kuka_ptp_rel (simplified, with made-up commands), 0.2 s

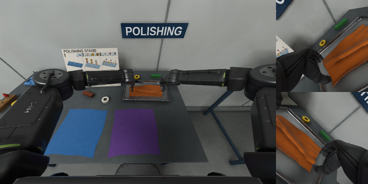R joints 99 39 -122 95 55 -47 76, 606 -180 83, 0 0 -100, 100 0 0, 39, tips 13 13 104, 18 66 105, 4 65 105, -10 66 102, -23 68 91. L joints 88 21 -105 85 51 -62 80, 615 40 83, 0 0 -100, -100 -1 0, 54, tips 13 -6 105, 18 -73 105, 4 -73 106, -11 -73 102, -23 -75 92. Torso joints 749. Base. Head 0 48. Camera 134 -1 567, 67 0 -75, 0 -100 0

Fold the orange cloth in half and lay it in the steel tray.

R: PTP_REL {A1 -0.29, A2 0.07, A3 -0.01, A4 0.62, A5 -0.85, A6 -0.25, A7 0.89}
R: GRIP(33.6)
R: SET_thumb({thumb_x -0.1, thumb_y 5.0, thumb_z 0.0})
R: SET_index({index_x 0.0, index_y -5.1, index_z 0.0})
R: SET_middle({middle_x 0.0, middle_y -4.1, middle_z 0.0})
R: SET_ring({ring_x 0.0, ring_y -5.2, ring_z 0.0})
R: SET_little({little_x -0.2, little_y -4.3, little_z -0.7})
L: PTP_REL {A1 -0.34, A2 0.31, A3 -0.22, A4 0.91, A5 -0.76, A6 -0.14, A7 0.87}
L: GRIP(49.1)
L: SET_thumb({thumb_x -0.1, thumb_y -2.5, thumb_z 0.3})
L: SET_index({index_x 0.0, index_y 5.1, index_z 0.0})
L: SET_middle({middle_x 0.0, middle_y 5.3, middle_z 0.1})
L: SET_ring({ring_x 0.0, ring_y 4.8, ring_z 0.0})
L: SET_little({little_x -0.1, little_y 5.0, little_z 0.0})
